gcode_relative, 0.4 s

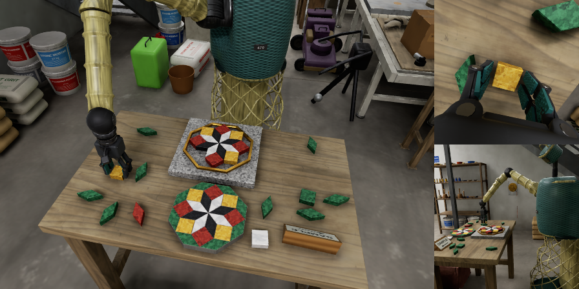R 711 -593 34, -1 0 -100, -27 -96 0, 62. Base. Camera 1458 -282 852, -72 5 -69, 6 100 1

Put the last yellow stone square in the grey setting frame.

G91 G1 X0.5 Y0.1 Z0.0 A0.0 B0.0 C0.0 S38.8
